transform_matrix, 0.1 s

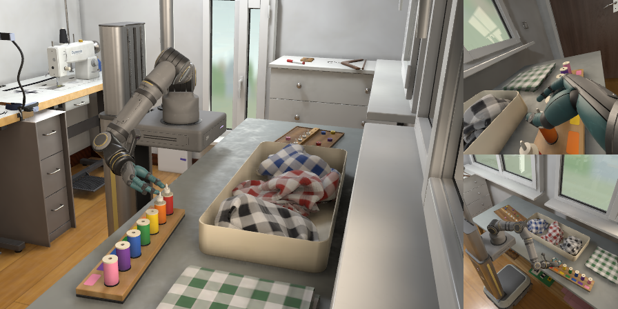R 232 -551 115, 91 11 -40, 12 -99 1, 16, tips 13 20 104, 13 60 106, 5 37 59. Base. Camera 723 -1545 580, -28 91 -32, 95 30 2
matrix: 0.395 0.122 0.911 0.232 0.053 -0.992 0.110 -0.551 0.917 0.005 -0.398 0.115; gripper: 0.016; thumb: 0.013 0.020 0.104; index: 0.013 0.060 0.106; middle: 0.005 0.037 0.059
base: 0.000 0.000 0.000

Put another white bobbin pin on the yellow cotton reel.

matrix: 0.505 0.214 0.836 0.232 0.166 -0.975 0.149 -0.550 0.847 0.064 -0.528 0.137; index: 0.012 0.060 0.105; middle: 0.005 0.037 0.061
